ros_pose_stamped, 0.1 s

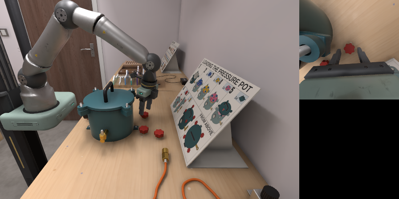R 594 -94 46, -12 7 -99, 50 87 0, 53. Base. Camera 619 -741 396, 0 91 -42, 100 1 1
pose: {position: {x: 0.5943, y: -0.0943, z: 0.0459}, orientation: {x: -0.256, y: -0.964, z: -0.019, w: 0.069}}
gripper: {position: 0.0525}
base: {forward: 0.0000, left: 0.0000, turn_left: 0.000}

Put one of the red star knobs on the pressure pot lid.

pose: {position: {x: 0.5944, y: -0.0938, z: 0.0430}, orientation: {x: -0.257, y: -0.964, z: -0.019, w: 0.069}}
